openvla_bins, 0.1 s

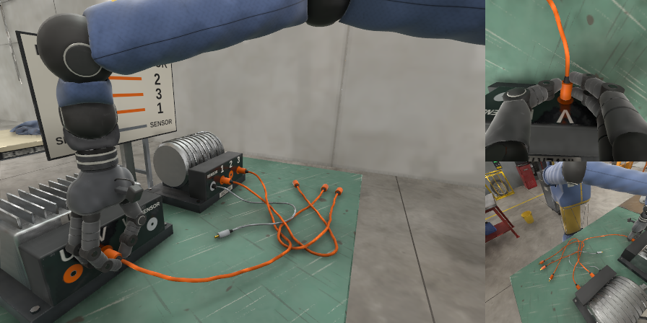R -242 177 461, 0 95 30, -46 27 -85, 12, tips 0 -18 175, 15 14 177, -15 19 177. Base. Camera 389, 1 -95 -30

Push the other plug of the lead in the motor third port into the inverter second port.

127 128 129 128 128 128 0 128 128 128 128 128 128 128 128 128 128 128 128
